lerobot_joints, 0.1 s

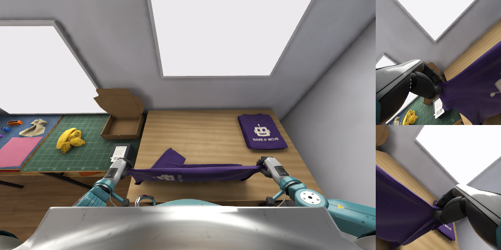R joints -21 76 -43 127 -44 -49 109, 291 -331 280, 34 0 -94, 94 2 34, 0, tips 16 41 123, 20 55 125, 6 55 125. L joints -41 33 -10 131 -25 -36 53, 285 269 278, 34 0 -94, -94 -1 -34, 0, tips 10 -44 122, 21 -54 125, 5 -58 126. Torso joints 559. Base. Head 0 52. Camera 90 0 850, 62 0 -79, 0 -100 0
{"right_j1.pos": -20.7, "right_j2.pos": 76.1, "right_j3.pos": -43.2, "right_j4.pos": 127.0, "right_j5.pos": -43.8, "right_j6.pos": -48.8, "right_j7.pos": 109.4, "right_grip.pos": 0, "right_thumb_x.pos": 15.9, "right_thumb_y.pos": 41.3, "right_thumb_z.pos": 123.4, "right_index_x.pos": 20.4, "right_index_y.pos": 55.5, "right_index_z.pos": 125.5, "right_middle_x.pos": 5.8, "right_middle_y.pos": 55.3, "right_middle_z.pos": 125.1, "left_j1.pos": -41.0, "left_j2.pos": 33.5, "left_j3.pos": -9.6, "left_j4.pos": 130.9, "left_j5.pos": -25.4, "left_j6.pos": -36.4, "left_j7.pos": 53.1, "left_grip.pos": 0, "left_thumb_x.pos": 10.2, "left_thumb_y.pos": -43.7, "left_thumb_z.pos": 122.4, "left_index_x.pos": 20.9, "left_index_y.pos": -54.3, "left_index_z.pos": 124.7, "left_middle_x.pos": 4.8, "left_middle_y.pos": -57.5, "left_middle_z.pos": 125.5, "t1.pos": 559.4, "forward.pos": 0.0, "left.pos": 0.0, "turn_left.pos": 0.0, "pan.pos": 0.0, "tilt.pos": 52.0}

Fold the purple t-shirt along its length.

{"right_j1.pos": -20.5, "right_j2.pos": 75.8, "right_j3.pos": -43.2, "right_j4.pos": 126.7, "right_j5.pos": -43.7, "right_j6.pos": -48.6, "right_j7.pos": 109.1, "right_grip.pos": 0, "right_thumb_x.pos": 20.8, "right_thumb_y.pos": 77.7, "right_thumb_z.pos": 102.2, "right_index_x.pos": 19.4, "right_index_y.pos": 28.6, "right_index_z.pos": 111.3, "right_middle_x.pos": 4.6, "right_middle_y.pos": 42.6, "right_middle_z.pos": 118.5, "left_j1.pos": -40.7, "left_j2.pos": 33.5, "left_j3.pos": -9.7, "left_j4.pos": 130.6, "left_j5.pos": -25.3, "left_j6.pos": -36.4, "left_j7.pos": 53.0, "left_grip.pos": 0, "left_thumb_x.pos": 20.3, "left_thumb_y.pos": -77.7, "left_thumb_z.pos": 102.5, "left_index_x.pos": 19.5, "left_index_y.pos": -31.0, "left_index_z.pos": 112.2, "left_middle_x.pos": 4.9, "left_middle_y.pos": -43.6, "left_middle_z.pos": 118.2, "t1.pos": 559.4, "forward.pos": 0.0, "left.pos": -0.1, "turn_left.pos": 0.0, "pan.pos": 0.0, "tilt.pos": 52.0}
